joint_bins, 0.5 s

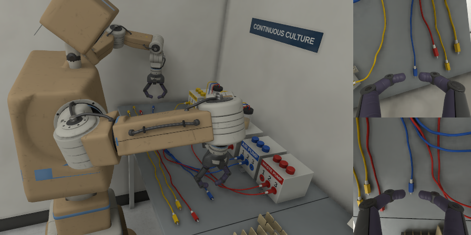R joints 107 22 -111 94 -74 12 161, 420 -199 43, 0 0 -100, 100 0 0, 25, tips 0 -21 130, 0 20 131. L joints 121 52 -129 78 -78 19 93, 419 485 78, 0 0 -100, -95 32 0, 24, tips 0 21 130, 0 -20 130. Torso joints 423. Base. Camera 40 -762 635, 34 82 -46, 93 -35 7

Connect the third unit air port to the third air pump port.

128 130 128 130 128 127 129 50 128 128 128 128 128 128 112 132 124 111 142 125 119 49 128 128 128 128 128 128 128 128 128 128
